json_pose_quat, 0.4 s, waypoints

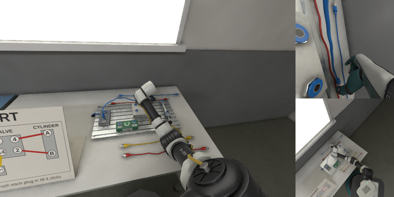R 576 -544 25, -8 -58 -81, 99 -12 -1, 50, tips 15 2 124, 15 92 126, 6 43 74, -10 40 66, -22 40 59. Base. Head -41 36. Camera 113 -62 565, 55 -53 -65, -65 -76 7
{"arm": {"position": [0.576, -0.544, 0.025], "rotation": [0.200, 0.711, 0.632, -0.234], "gripper": 0.050, "thumb": [0.015, 0.002, 0.124], "index": [0.015, 0.092, 0.126], "middle": [0.006, 0.043, 0.074], "ring": [-0.010, 0.040, 0.066], "little": [-0.022, 0.040, 0.059]}, "base": [0.000, 0.000, 0.000], "head": [-0.715, 0.620]}

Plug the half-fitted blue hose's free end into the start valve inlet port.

{"arm": {"position": [0.589, -0.545, 0.017], "rotation": [0.201, 0.711, 0.632, -0.233], "thumb": [0.016, 0.002, 0.124], "middle": [0.006, 0.044, 0.074], "little": [-0.021, 0.040, 0.059]}}
